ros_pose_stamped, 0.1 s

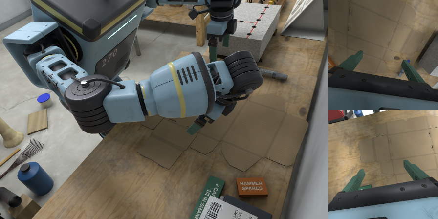R 531 -179 158, -49 10 -87, 6 99 8, 110. L 494 74 197, 0 0 -100, 0 100 0, 110. Base. Camera 726 -612 658, -42 58 -70, 87 47 -14
right_pose: {position: {x: 0.5307, y: -0.1787, z: 0.1584}, orientation: {x: -0.020, y: -0.966, z: -0.048, w: 0.253}}
right_gripper: {position: 0.1100}
left_pose: {position: {x: 0.4940, y: 0.0744, z: 0.1971}, orientation: {x: 0.001, y: -1.000, z: 0.002, w: 0.001}}
left_gripper: {position: 0.1100}
base: {forward: 0.0000, left: 0.0000, turn_left: 0.000}

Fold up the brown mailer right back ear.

right_pose: {position: {x: 0.5307, y: -0.1786, z: 0.1308}, orientation: {x: -0.016, y: -0.965, z: -0.044, w: 0.256}}
right_gripper: {position: 0.0970}
left_pose: {position: {x: 0.4796, y: 0.0702, z: 0.1701}, orientation: {x: -0.015, y: -1.000, z: 0.004, w: -0.019}}
left_gripper: {position: 0.1060}
base: {forward: -0.0001, left: -0.0001, turn_left: 0.000}
